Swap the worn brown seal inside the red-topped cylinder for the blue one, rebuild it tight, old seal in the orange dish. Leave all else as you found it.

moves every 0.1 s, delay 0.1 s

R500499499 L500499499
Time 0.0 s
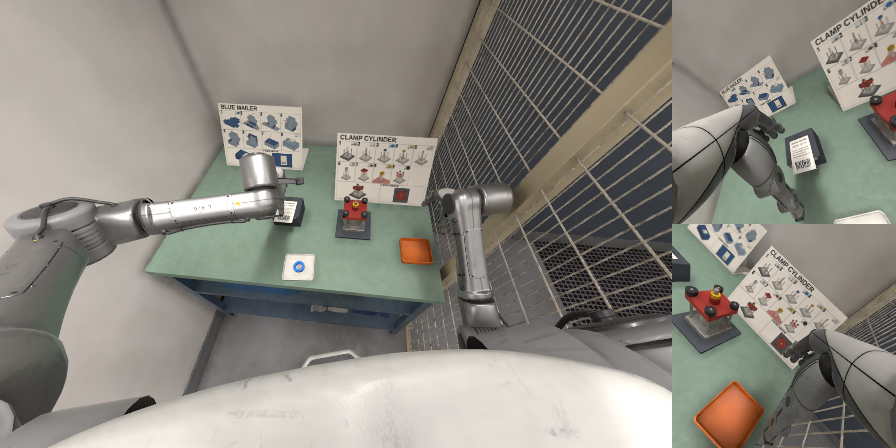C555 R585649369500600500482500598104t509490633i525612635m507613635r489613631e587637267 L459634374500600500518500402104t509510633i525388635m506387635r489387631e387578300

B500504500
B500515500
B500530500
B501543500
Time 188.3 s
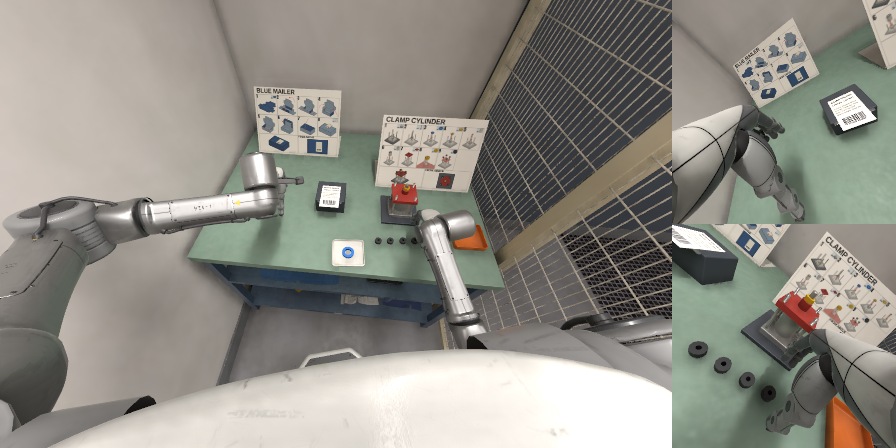C555 R577667365500600500498500600080t511503634i525601636m507598635r489544571e585640256 L459633374500600500518500402104t509510633i525388635m506387635r489387631e387578300

R496448515499501500500t502510500i500491500m500490500
R495450521t502510500i500490500m500490500
R494456528500501500500t502510500i500489500m500490500
R493463533t501509500i500489500m500495500
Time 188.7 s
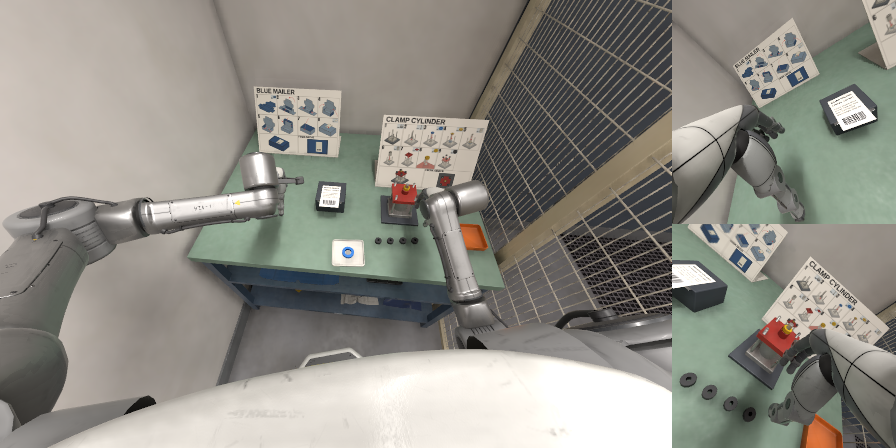C555 R576646372500600500499500600055t513516634i525590636m507584635r489544571e587637270 L459633374500600500518500402104t509510633i525388635m506387635r489387631e387578300

R491473537t500502500i500495500m500496500
R490481541500501500500t500502500i500495500
R490491542t499500500i500498500
R490499541t500507499i500495499m500496499r500500498
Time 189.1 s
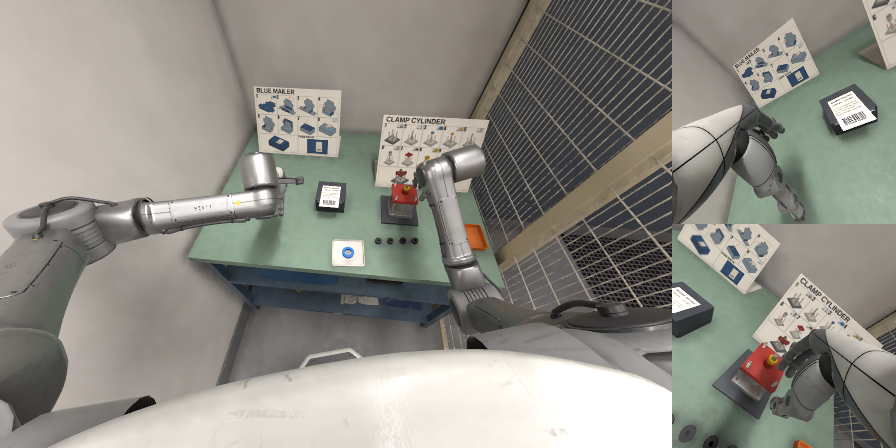C555 R572635387500600499500501600040t514522634i525580636m506577635r489544571e585630290 L459633374500600500518500402104t509510633i525388635m506387635r489387631e387578300

R492505532t500502500i500498500m501500500r500499500
R495508520t500503500i500497500m500499500r499500500
R498507509t500498500i500501500m500502500r500500501
R499503503t500499500
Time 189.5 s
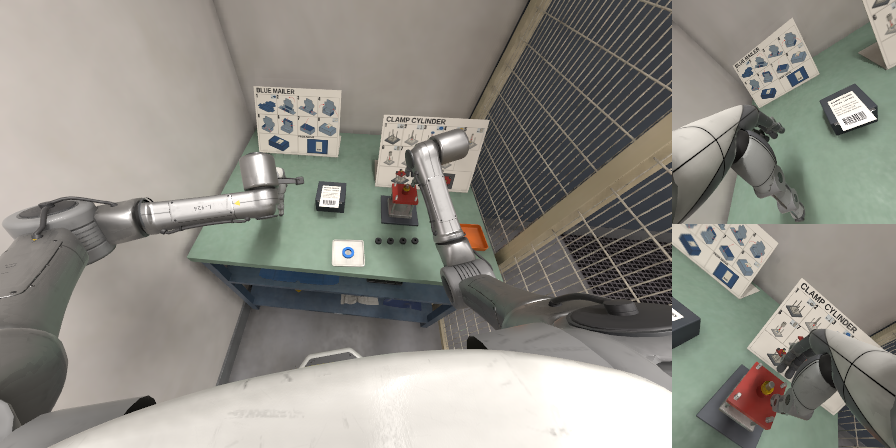C555 R568636401500600499500501600033t515526634i525576635m507575635r489543571e582625300 L459633374500600500518500402104t509510633i525388635m506387635r489387631e388578300

hold
hold
hold
R500505499
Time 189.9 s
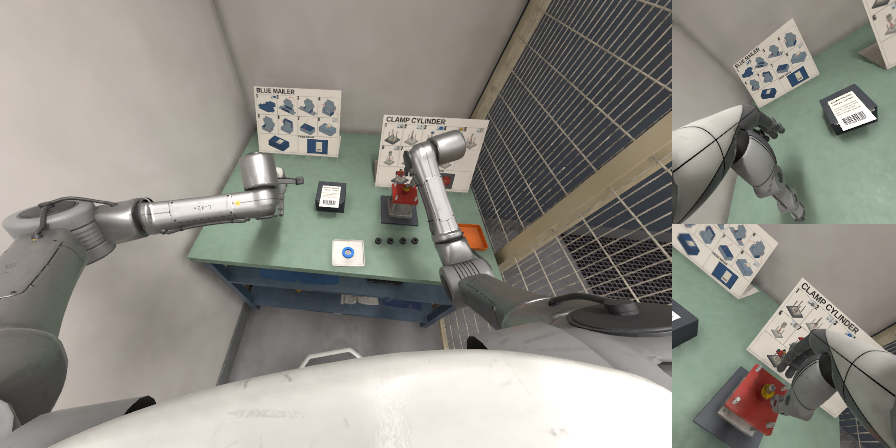C555 R568637403500600500500500600035t514525634i525577635m507577635r489543571e581625300 L459633374500600500518500402104t509510633i525388635m506387635r489387631e387578300

R499511499
R499516499
R499519499
R500521499
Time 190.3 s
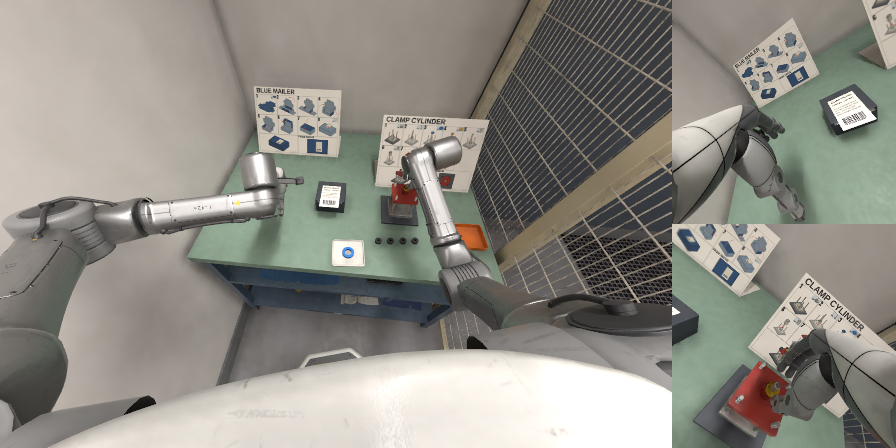C555 R568642403500600500500500600035t514525634i525577635m507577635r489543571e581626299 L459633374500600500518500402104t509510633i525388635m506387635r489387631e387578300

R500520499
R500516499
R500512498
R500506498
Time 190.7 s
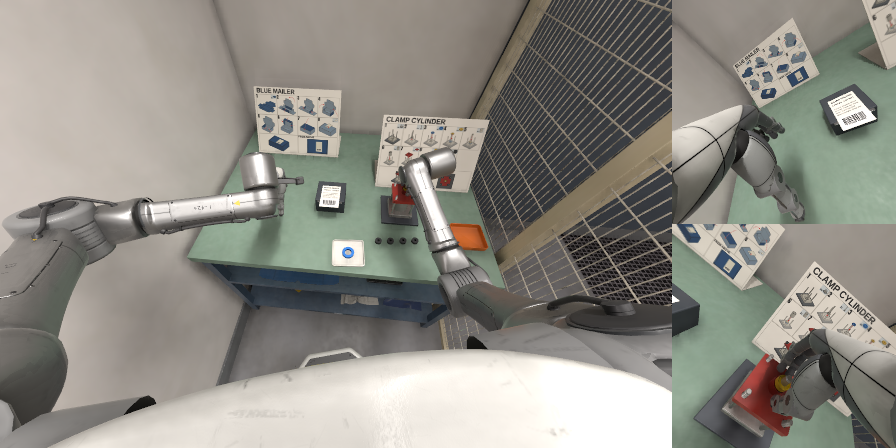C555 R568651403500600500500500600035t514525634i525577635m507577635r489543571e580628296 L459633374500600500518500402104t509510633i525388635m506387635r489387631e387578300

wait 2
Rt500501500i500499500m500499500
Rt501504500i500496500m500495500
Rt501507500i500492500m500492500
Rt501510500i500490500m500490500
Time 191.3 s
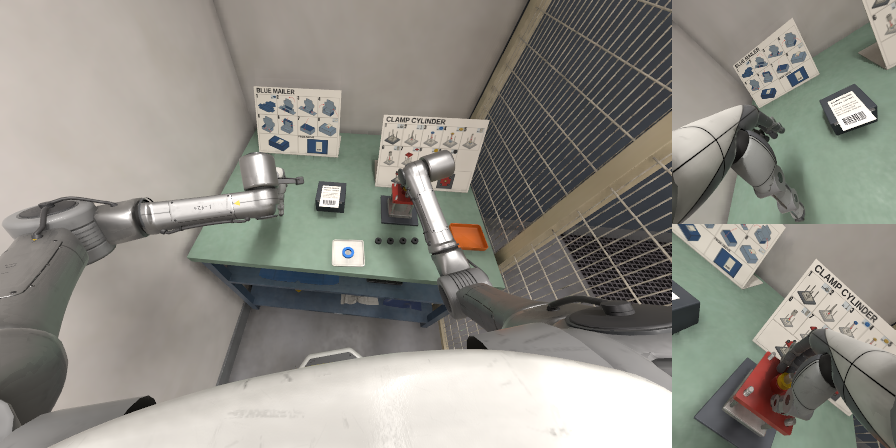C555 R568652403500600500500500600032t515527634i525575635m507575635r489543571e580629295 L459633374500600500518500402104t509510633i525388635m506387635r489387631e387578300

Rt501509500i500490500m500490500
Rt500502499i500499499m500499499
Rt501513495i499496497m500495496r500501497
Rt502523491i498491496m499490494r500500497
